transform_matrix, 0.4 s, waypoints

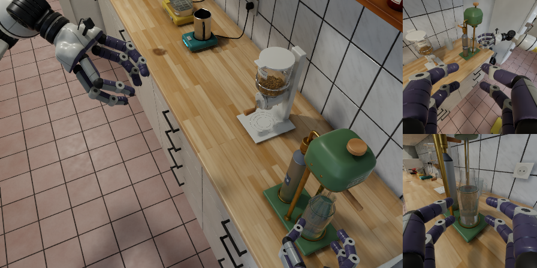R 1099 -253 138, 58 78 -22, 80 -60 0, 88, tips 29 -57 235, 29 57 235, -29 57 235, -29 -57 235. L 683 252 434, 64 -53 -56, -63 -77 0, 60, tips 30 43 234, 29 -43 235, -29 -43 234, -29 43 234. Camera 649 -522 1116, 19 60 -78, 95 -32 -1
right matrix: 0.131 0.802 0.583 1.099 0.173 -0.598 0.783 -0.253 0.976 -0.002 -0.217 0.138; gripper: 0.088; thumb: 0.029 -0.057 0.235; index: 0.029 0.057 0.235; middle: -0.029 0.057 0.235; ring: -0.029 -0.057 0.235
left matrix: 0.431 -0.634 0.642 0.683 -0.351 -0.773 -0.528 0.252 0.831 0.002 -0.556 0.434; gripper: 0.060; thumb: 0.030 0.043 0.234; index: 0.029 -0.043 0.235; middle: -0.029 -0.043 0.234; ring: -0.029 0.043 0.234

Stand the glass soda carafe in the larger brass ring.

right matrix: 0.289 0.743 0.603 1.065 0.317 -0.669 0.672 -0.301 0.903 -0.003 -0.429 0.172; thumb: 0.029 -0.056 0.235
left matrix: 0.432 -0.633 0.642 0.682 -0.352 -0.774 -0.526 0.252 0.830 0.001 -0.558 0.434; gripper: 0.061; ring: -0.029 0.042 0.235
